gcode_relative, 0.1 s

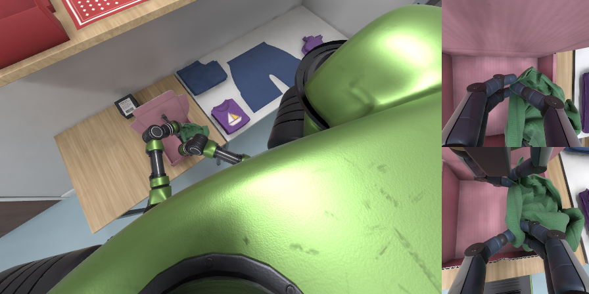R 427 -31 892, 55 -14 -82, 2 -98 18, 0, tips 0 -6 141, 12 10 145, -12 8 145. L 533 -29 893, 35 -16 -92, -6 -99 15, 0, tips 0 2 140, 12 -6 144, -12 -5 144. Base. Camera 76 -30 1700, 26 -18 -95, -56 -83 0

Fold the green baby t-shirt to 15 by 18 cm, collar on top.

T1 G91 G1 X-0.5 Y-0.7 Z4.7
T2 G91 G1 X-0.5 Y-0.6 Z4.6
